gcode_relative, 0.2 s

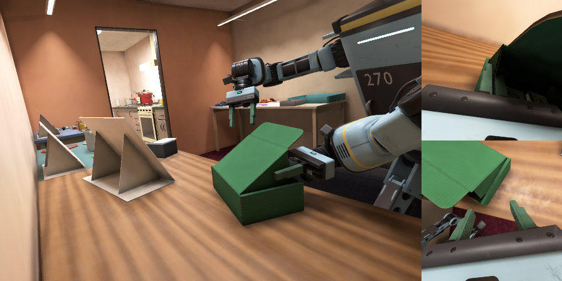R 493 -221 194, 22 41 -88, 75 -65 -11, 68. L 506 73 104, 99 14 -9, 15 -98 12, 2. Base. Camera 748 593 321, -16 -97 -21, -98 19 -11

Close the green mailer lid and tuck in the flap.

T1 G91 G1 X4.4 Y4.7 Z13.1 A-1.8 B3.8 C7.3 S74.7
T2 G91 G1 X0.0 Y0.0 Z0.0 A0.0 B0.0 C0.0 S0.0
